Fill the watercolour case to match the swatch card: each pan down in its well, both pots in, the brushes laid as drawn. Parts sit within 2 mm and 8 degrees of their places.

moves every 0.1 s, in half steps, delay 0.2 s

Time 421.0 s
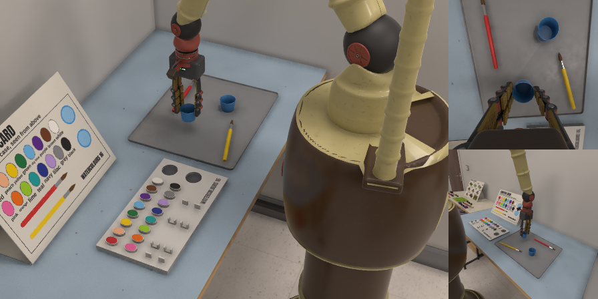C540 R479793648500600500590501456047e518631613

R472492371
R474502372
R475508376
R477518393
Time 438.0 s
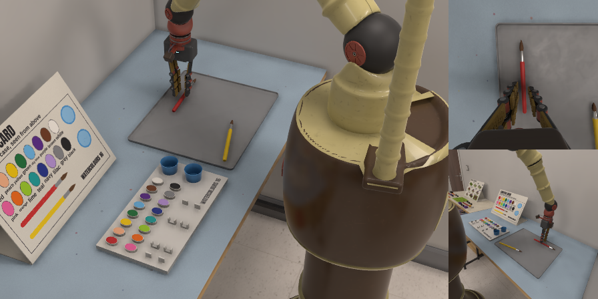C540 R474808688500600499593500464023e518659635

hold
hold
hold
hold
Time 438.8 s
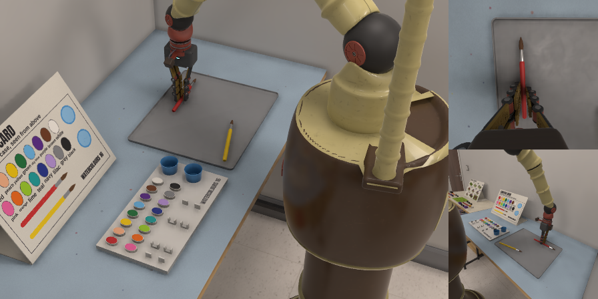C540 R474811688500600499593500464011e518660635

R501438447
R498446414
R497464385
R496482371
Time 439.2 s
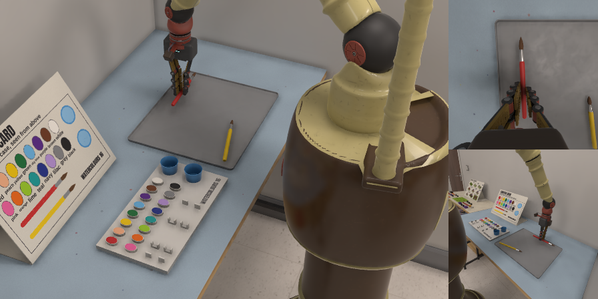C540 R473799681499600500593501464011e519646628

R495490368498502498500
R497496369498504500500
R497498369
R497498367498502500500
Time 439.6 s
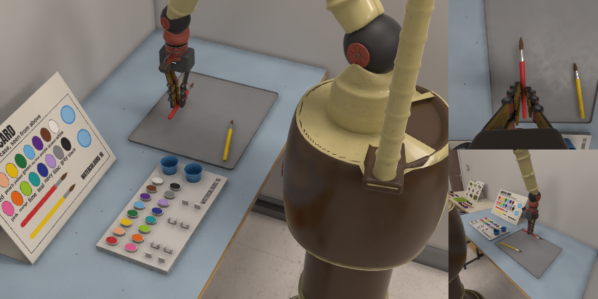C540 R472796654500600501593500463011e515636614

R497498367498502500500
R497498367498502500500
R495498368498502500500
R495498368498502500500
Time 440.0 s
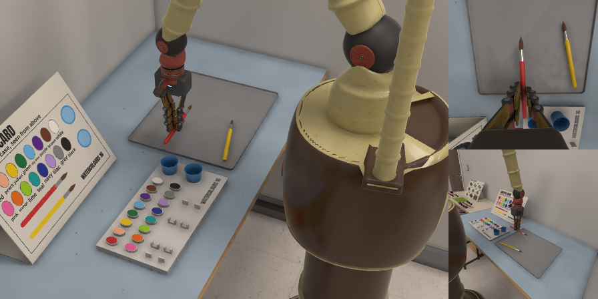C540 R471796625500600501592500462011e510631599

R495498368498502502500
R497498369498504502500
R495496368
R497498369
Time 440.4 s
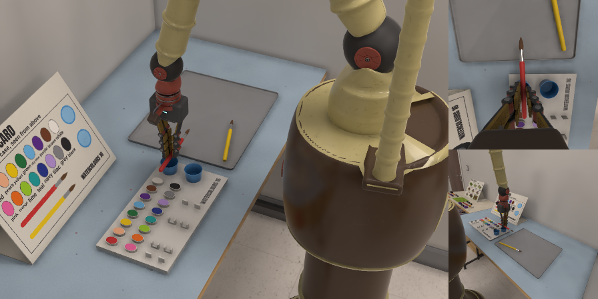C540 R470796597500600501592501461011e506628581

R494498370498502500500
R494500370
R496502371496502501500
R496510381496502501500
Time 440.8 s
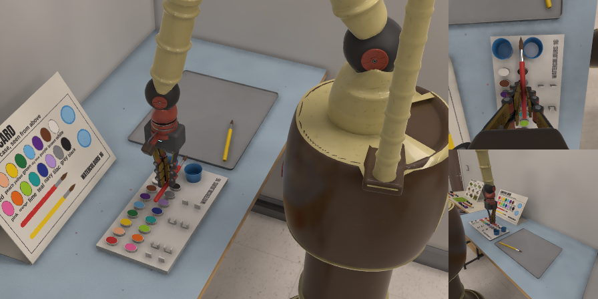C540 R468796568500600502591501459011e503627561

R497518395
R498522430
R497522465
R498514489
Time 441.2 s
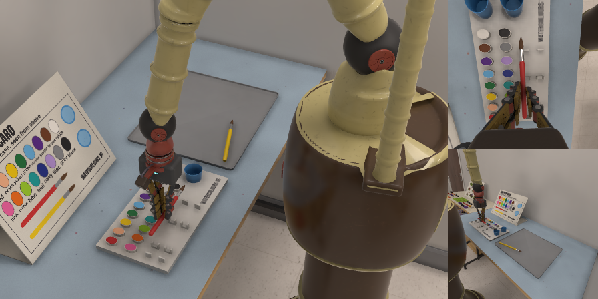C540 R468799544500600501591501458011e501631546

hold
hold
hold
hold
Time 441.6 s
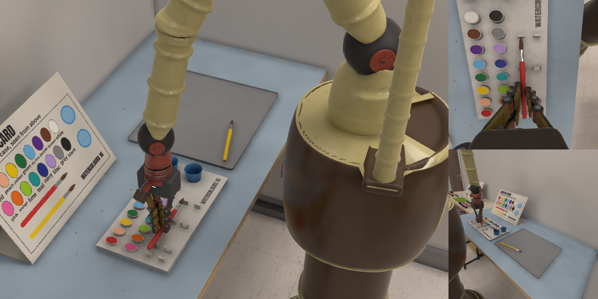C540 R467802541500600500591500458011e500633545

hold
hold
R501496504
hold
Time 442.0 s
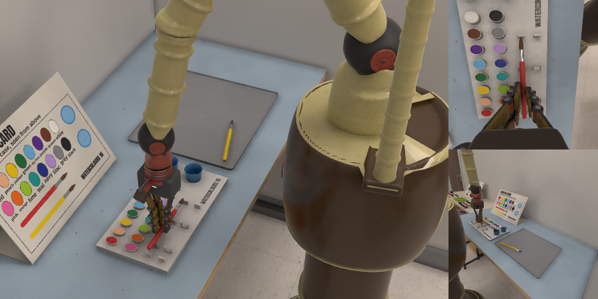C540 R467802541500600500591500458011e500633545

hold
hold
R504506501
R506512501
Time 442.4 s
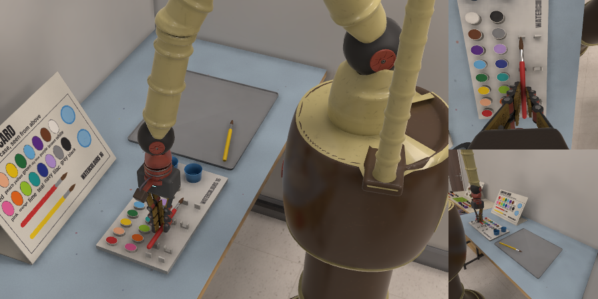C540 R467802541500600500591500458011e500633546

R504514501
R502510500
R504510503
R504506503
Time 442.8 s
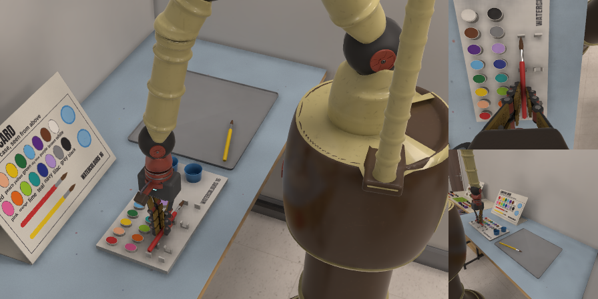C540 R467805541500600500591500458011e499635545

R504502501
hold
hold
R502496500
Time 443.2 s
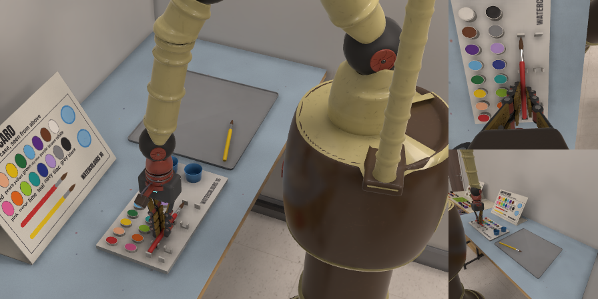C540 R467806541500600500591500458011e499636545

hold
hold
hold
R502498502500500500512
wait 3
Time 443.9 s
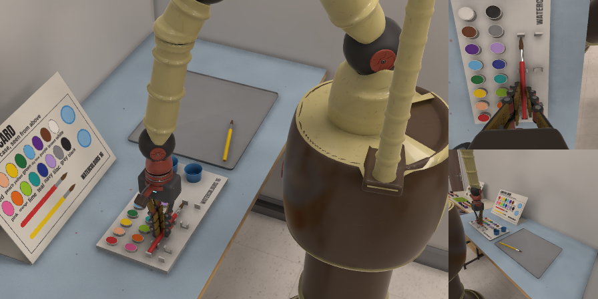C540 R467806541500600500591500458011e499636545

hold
hold
R504494501
R504486501
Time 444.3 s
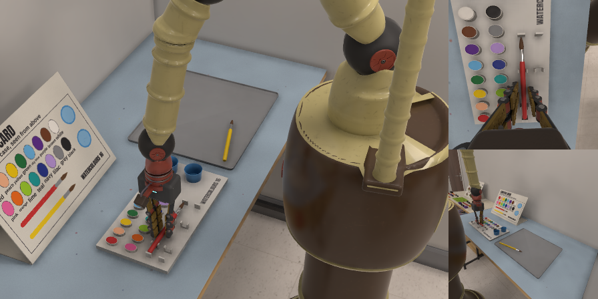C540 R467807541500600500591500458023e498636545

R504474501
R509462514
R519454535
R531458566500498500500
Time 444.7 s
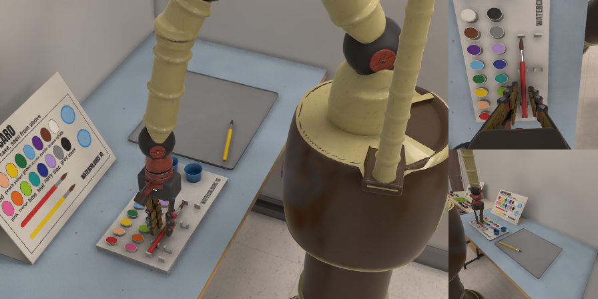C540 R468803542500600500591500458023e501632546

R544470595500494500500
R552484611500490500500
R554492615500488500500
R556496616502488498500
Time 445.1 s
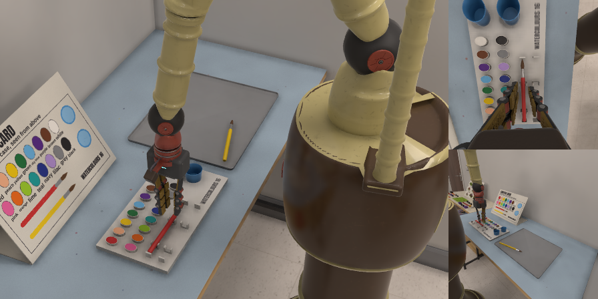C540 R475796557499600500592500461023e506625560

R556498616502488498500
R554498615502486498500
R556498616502486498500
R556498616502488500500
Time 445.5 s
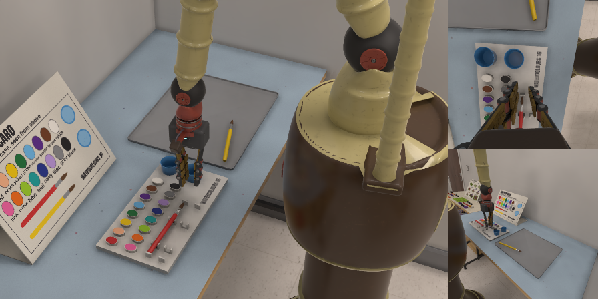C540 R486795582500600499595500469023e511624579

R553498617502488500500
R553500617502488500500
R555504618502488498500
R551514609502490498500
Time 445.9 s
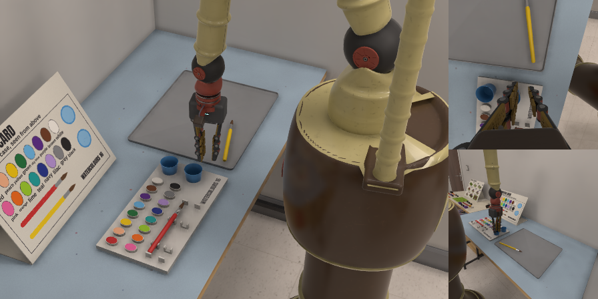C540 R498795607499600499598501479023e520624598

R545526595502492498500
R531530566
R515528534
R506518511
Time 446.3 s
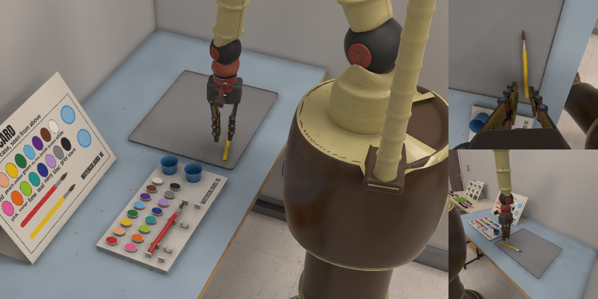C540 R508800629499600499599500485023e527629613

hold
hold
R502498498
hold
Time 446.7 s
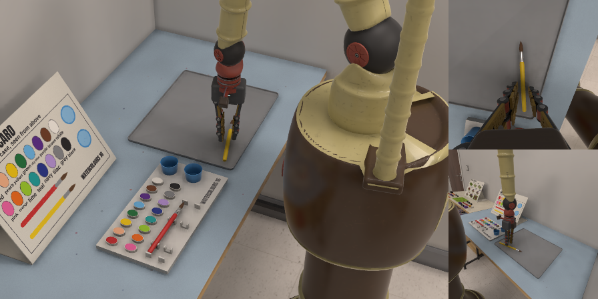C540 R509803632500600500599500485023e526632615

hold
hold
R501496496
hold
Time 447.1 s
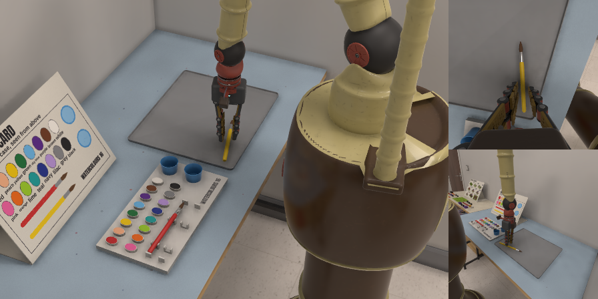C540 R509804632500600500599500485023e526632615

hold
hold
R500514498
R500530498500498500485
R501534496
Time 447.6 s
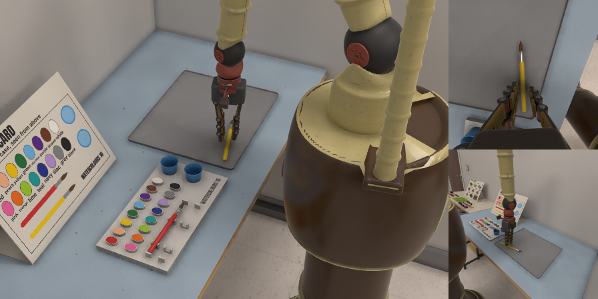C540 R509804632500600500599500485023e526633615

R498522500
R500510498
R502500498
hold
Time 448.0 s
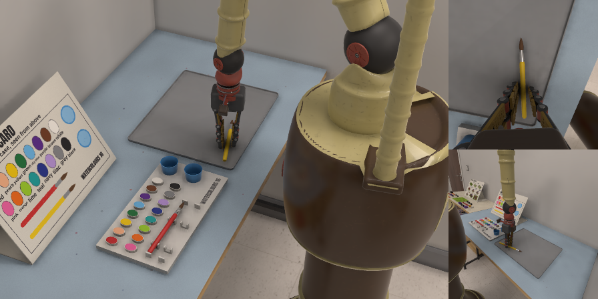C540 R509811632500600500599500486020e524638617

hold
hold
R500498498500500500497
R500498498500500500497
